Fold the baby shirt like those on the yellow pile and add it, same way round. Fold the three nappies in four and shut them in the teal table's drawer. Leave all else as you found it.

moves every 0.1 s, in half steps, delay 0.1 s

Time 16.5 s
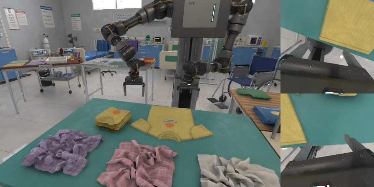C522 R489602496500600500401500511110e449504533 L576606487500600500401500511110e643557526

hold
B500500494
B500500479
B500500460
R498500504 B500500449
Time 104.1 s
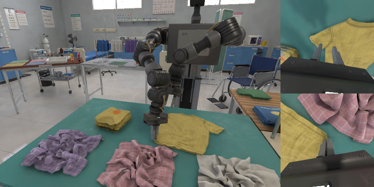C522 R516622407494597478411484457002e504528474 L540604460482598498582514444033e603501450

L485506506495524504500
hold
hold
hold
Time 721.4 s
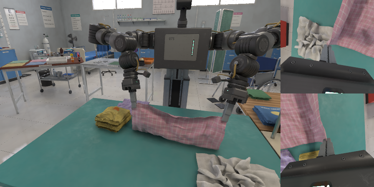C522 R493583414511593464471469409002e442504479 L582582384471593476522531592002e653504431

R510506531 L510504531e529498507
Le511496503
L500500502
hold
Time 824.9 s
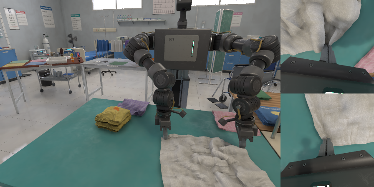C522 R531623410510599500492501400001e493522454 L611622388513599495538500592002e639520428

R497458503497504497500 L497460503500498506500
R497454503497504497500 L495456505500498508500
R492452502497504495500 L493454504500498508500
R492450502495504495500 L491452504501498510500
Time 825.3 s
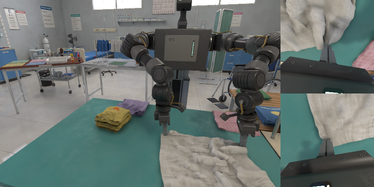C522 R530616410512599498489499401001e489517455 L611616388509599494537502593002e643516429

R487446505494504493500 L488448503499498511500
R483442506492504494500 L485442506499498511500
R477436508492506494500 L481436507499496511500
R475432508490506494500e444450524 L477432508499496513500
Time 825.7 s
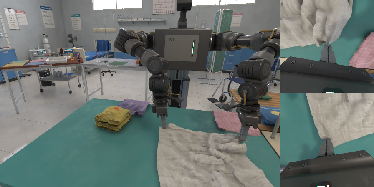C522 R528606411516599494487496401001e480511457 L609606389502600493536505593002e649510430

R474430511492506492500 L477430508500496515500
R474428511492504492500 L478430510500496515500e530458513
R476426510492504492500 L479428507500498515500e524458513
R476426510494504491500 L477428508500498515500
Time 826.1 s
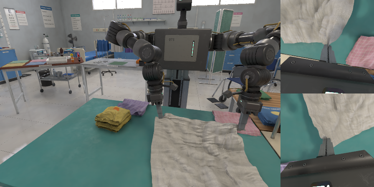C522 R524593412520597487483491402001e469502462 L605593390494600493533509594002e654503432

R476428512496504491500 L480428509502498516500
R476426512496504491500 L480428511502496516500
R477424514496506491500 L481424513502498518500
R477422516498506490500 L481422515504498517500
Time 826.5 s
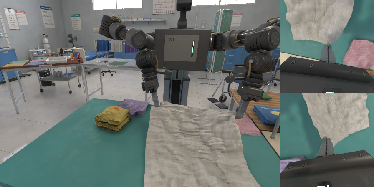C522 R519580414525595483480488403001e460495469 L601580392484598493530512595002e659496434

R478420520497504488500e457460544 L482420517504498517500
R478418520497504488500 L482418519504496517500
R479418522497504488500 L483420523503498520500
R481420523498504490500 L484420525505498519500e532474521
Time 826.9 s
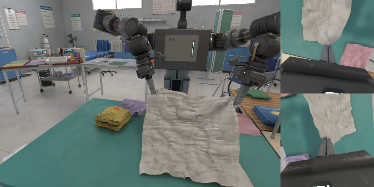C522 R515565418531593480475487404001e452488477 L597565395473596495527513595002e664491437

R481422523498504490500 L486422524505500519500e533472523
R484424525498504490500 L487424524505498519500
R484430525498502490500 L490430525504500517500
R488434526498502490500 L492434527504500517500
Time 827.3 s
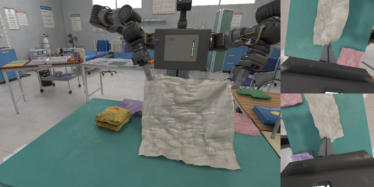C522 R511550422536590477472487405001e445482485 L595550399462592497525514596002e670486441

R491438529500500492500 L495438530506502517500
R494438534500500492500 L496438534509502518500
R496438542502498491500e480476542 L500438541509502518500
R498438550504498491500 L502438549511502518500
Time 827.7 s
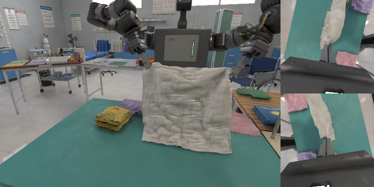C522 R509538427541588476471488405001e440479492 L593538405451587500524513596002e675484445

R500438556506498490500 L504440557513504517500
R503440559508498490500 L504442559515504517500
R502446557508496490500 L506446558515504517500
R504450557508496492500 L508450556514504515500e535502524
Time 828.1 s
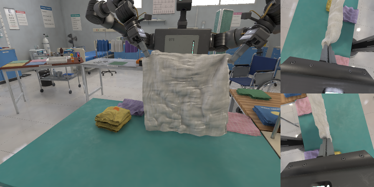C522 R509526437547586479471492405001e436475501 L594527415442581507524508597002e682484449

R503454553508496492500 L509454551514504513500e533502523
R504460548506498492500 L507460546513504511500e528502520
R503470538507498494500 L505470538511504510500
R502480526 L503480528508502508500
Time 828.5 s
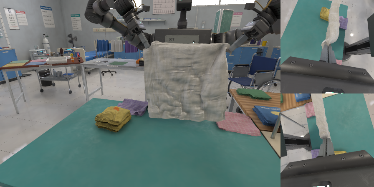C522 R510517447552584484473498404001e433474507 L596518424435575515526502597002e688485453

R501490514 L501490514
L501498506
hold
R500500500500500498500
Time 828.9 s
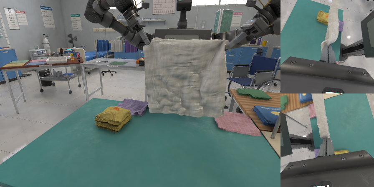C522 R510515451553584486473501404001e433473509 L596516428433572519527500596002e691486454

hold
hold
hold
E500491
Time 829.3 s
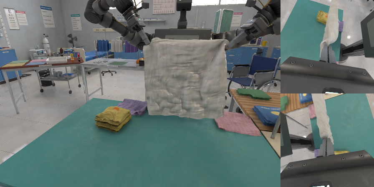C522 R510515451554583486473501404001e432474509 L596515428433572519527500596002e691486454

E500475
E500463
E500465
hold
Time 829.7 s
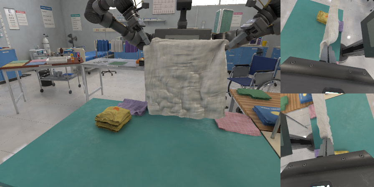C522 R510515451554583486473501404001e432474509 L596516428433572519527500596002e691486454

hold
hold
hold
hold
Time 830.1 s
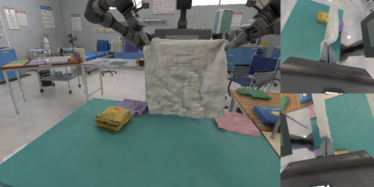C522 R510515451554583486473501404001e432474509 L596516428433572519527500596002e691486454

hold
hold
hold
hold
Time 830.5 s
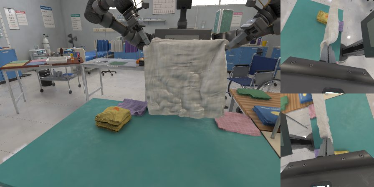C522 R510515451554583486473501404001e432474509 L596516428433572519527500596002e691486454

hold
hold
hold
hold
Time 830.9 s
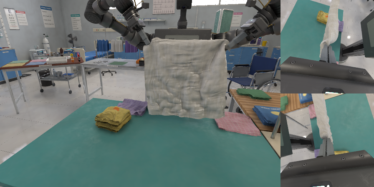C522 R510515451554583486473501404001e432474509 L596516428433572519527500596002e691486454

hold
hold
hold
hold
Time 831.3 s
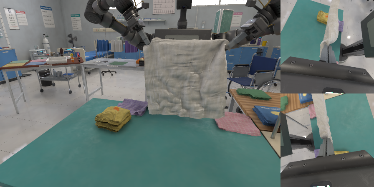C522 R510515451554583486473501404001e432474509 L596516428433572519527500596002e691486454

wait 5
E500509
E500525
E500538
E500535
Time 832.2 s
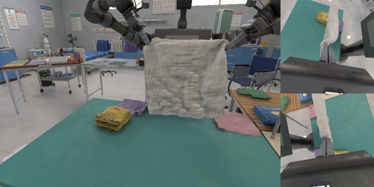C522 R510515451554583486473501404001e432474509 L596516428433572519527500596002e691486454

hold
hold
hold
hold
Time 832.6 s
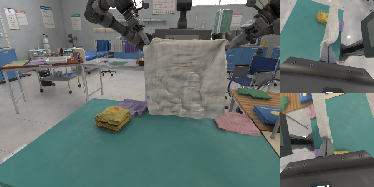C522 R510515451554583486473501404001e432474509 L596516428433572519527500596002e691486454

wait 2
R493500481499500502500 L495502481498500499500
R488502462495502503500 L490504459493498498500
R482504438493504506500 L482508436491496496500
R477506425491504506500e525484475 L477512423488496495500
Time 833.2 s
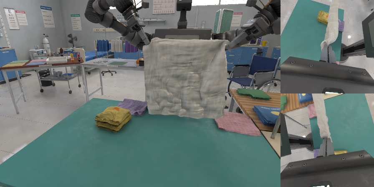C522 R509515448553584485473499404001e433473507 L595516425433573517526501596002e689485453

R475506418490504509500 L474514414486496495500
R474508412486504510500 L475518409484494494500
R474510412486506510500 L475520409482492494500
R473512410486506510500 L473520408482492494500
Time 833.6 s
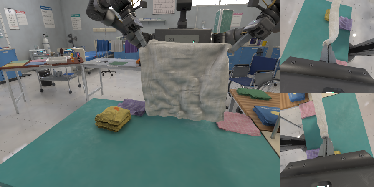C522 R505516433548585479472492404001e438471502 L591518410435576510524508597002e679482448

R475512416486506512500 L474522414484494494500
R477512423486506512500 L476524421484494494500
R480512439488504509500 L482524436484494494500e462494487
R484514454489504507500 L486522452484494494500
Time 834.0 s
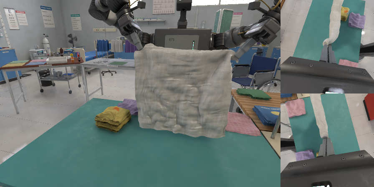C522 R500518417542586470469483406001e444470495 L586523394438579500521517596002e668481443

R490516468489504507500 L489522466486494495500
R492518477491504506500e500502498 L490524478488496495500
R492524484491504506500 L494530483490496494500
R495530487493502506500 L494532485490496494500
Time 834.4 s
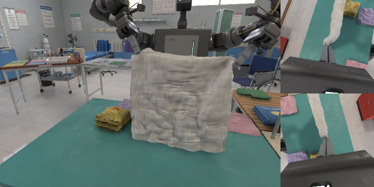C522 R498521410537585464468475409001e446471492 L584527386442581491519524595002e664481441

R496534491495502505500 L495536489491496496500
R497536495497502505500 L497536495493498498500
R499538502 L500536502497500497500
R503538514 L505538511
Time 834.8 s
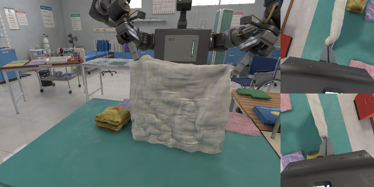C522 R497528408534586461468471410001e445473491 L582534384444582485518529594002e664484440

R507542527502500501500 L506538525501500496500
R509542537504498501500 L509540535503500497500
R512544548506498500500 L514542546505502497500
R516546556508498500500 L517544551507502496500
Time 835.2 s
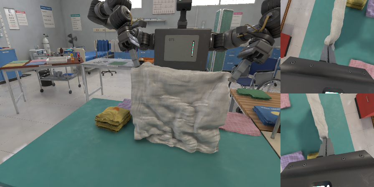C522 R498535412533586461468472410001e442477492 L583541387446583486519528594002e667487440

R518548564508498500500e479514516 L516542556507502496500
R519548565508498500500 L517542558507502496500
R517548566508498500500 L517542560507502496500e529516509
R516544562508498500500 L517542558507502496500e523512509
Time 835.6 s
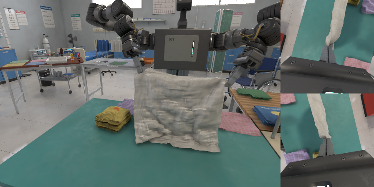C522 R501544423533588466469476408001e438480494 L586549397448585490520524595002e673491441

R517546560510498499500 L516544556509502496500
R517544558510498499500 L516544556509502496500
R517544560510498499500 L516544556509502496500
R516544562510498499500 L517544558509502494500
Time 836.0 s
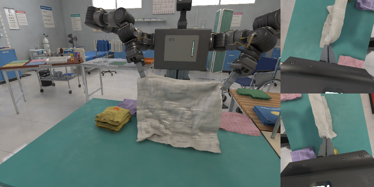C522 R504553434534590471470482406001e435484496 L589557408450587495522518596002e678494443

R516544564510498499500 L517542560509504494500
R516544564512498499500e494510501 L518542562509504496500
R518542564512498499500e496510499 L518542562511502495500
R519542565512498499500 L518540562511502495500
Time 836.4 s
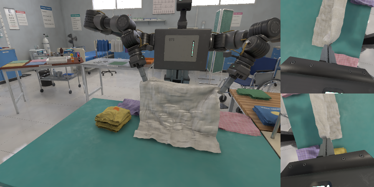C522 R507561446534591478471487405001e433487496 L592565419453588500524512596002e682498444

R519540565512498499500 L517540560511502495500
R516540564512498499500 L518540562511504495500
R516540564514498499500 L518538564513504493500e511510503
R519542567514496499500 L519540567513504493500
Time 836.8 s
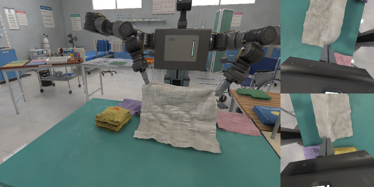C522 R510569457535593485472495404001e433490496 L596573430456589507526505597002e685502445

R520540571516496498500 L520540569515504492500
R520540571516496500500 L520542571515504492500
R519538567516498500500e508516482 L519538567515504492500
R518536562516498498500e510514483 L516534562513502495500
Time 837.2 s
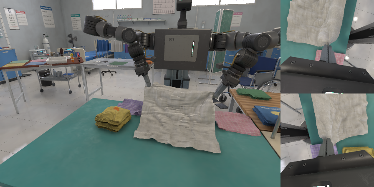C522 R514576470536593495474504404001e433494493 L599580443461591516528496596002e686505445

R515528550514498499500e509506485 L513526550511502495500
R512520538510498499500e523462486 L510520539509502496500
R505510521e526448489 L507512521
Re518458498
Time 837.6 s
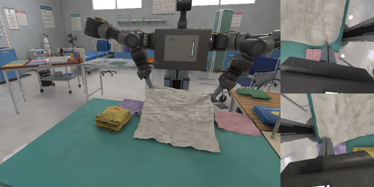C522 R517582480536593503475513404001e435494490 L602586453464591523529488595002e687508445

L502500501
hold
hold
hold
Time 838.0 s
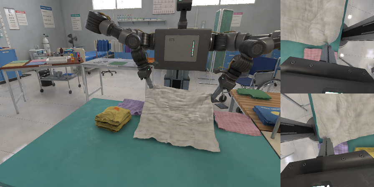C522 R517582481536593504475513404001e438489489 L602586454465590524529487595002e687509445

hold
hold
hold
hold
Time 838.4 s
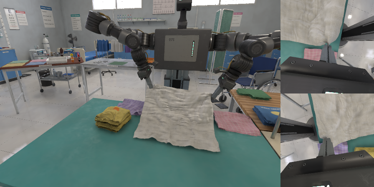C522 R517582481536593504475513404001e438489490 L602586454465590524529487595002e687509445

R505502511505498495500e515466500 L500500508504500501500
R507500519506498492500e525438502 L504500517509502502500
R506498525509498487500e519446510 L507500527515502500500
R507498527511498487500e497482513 L507500529517504502500
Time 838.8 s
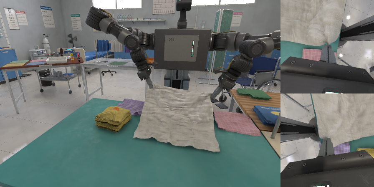C522 R517583483539592507477517404001e440484489 L603586455464589527530484594002e687509445

R505500530513498484500e476516518 L506500532517504502500
R505500530515498484500e468534518 L503498530517504502500
R505500530513498484500e464540519 L505500530516502500500
R506500525511498487500e466540519 L504500526516502500500
